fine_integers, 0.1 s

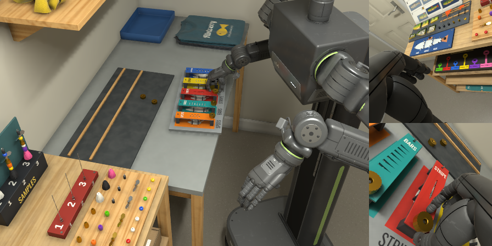R 209 -394 885, 0 -1 -100, 90 -44 0, 19, tips 12 18 104, 13 61 105, 6 37 54, -8 35 48, -19 34 43. L 379 390 1194, 0 0 -100, -99 -17 0, 81, tips 13 10 103, 18 -89 104, 3 -90 105, -11 -90 102, -24 -88 86. Base. Camera 698 927 1963, -19 -72 -67, -96 27 -2
20864,-39448,88499,26567,16633,-106,1851,1206,1765,10369,1264,6055,10495,575,3697,5402,-804,3454,4757,-1857,3424,4340,37912,39021,119380,-24030,20229,20,8060,1268,1035,10330,1773,-8903,10426,334,-8953,10525,-1053,-9011,10210,-2365,-8788,8574,0,0,0

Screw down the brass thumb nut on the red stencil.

20773,-39367,88455,21770,22763,-37,2235,1205,1528,10380,1265,6246,10495,575,3708,5917,-805,3363,5156,-1803,3380,4648,37906,38916,119426,-24025,20217,49,8060,1268,1035,10330,1773,-8903,10426,334,-8953,10525,-1053,-9011,10210,-2365,-8788,8574,-1,-1,1
